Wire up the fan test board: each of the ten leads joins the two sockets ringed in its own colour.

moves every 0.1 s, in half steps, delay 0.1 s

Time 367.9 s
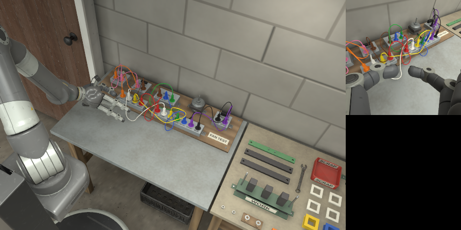C551 R452768492576550542548500412017t500479658i530622660m500519660r470623659e376644427

done
